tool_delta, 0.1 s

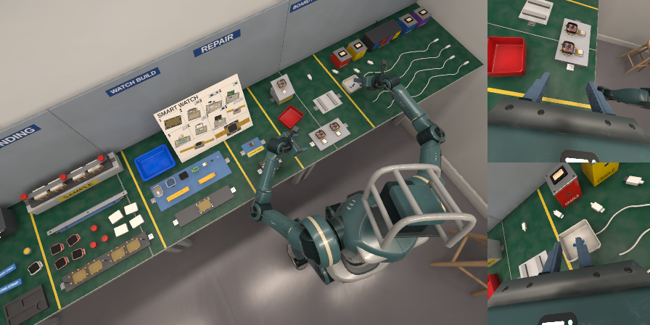R 584 1218 901, -35 71 61, 94 23 26, 27. L 248 1204 535, 64 68 37, 50 0 -87, 70. Base. Camera 2159, -2 94 34, 100 2 0

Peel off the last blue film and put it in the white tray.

R501499455500500500540 L500500500
